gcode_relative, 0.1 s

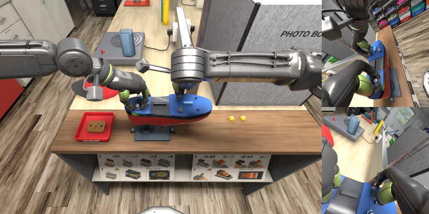R 475 -61 1005, 4 0 -100, 98 -21 4, 11, tips 13 34 124, 24 60 125, 5 59 125, -10 42 56, -22 41 51. L 423 76 1005, 0 -3 -100, -40 92 -3, 11, tips 16 -34 124, 24 -60 126, 6 -60 125, -10 -42 56, -22 -42 51. Base. Head 0 50. Camera 100 0 1387, 64 0 -77, 0 -100 0

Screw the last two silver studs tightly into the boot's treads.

T1 G91 G1 X0.2 Y0.7 Z-0.2 A0.0 B0.0 C-6.5 S0.0
T2 G91 G1 X0.3 Y0.0 Z0.0 A-0.1 B0.2 C-6.6 S0.0
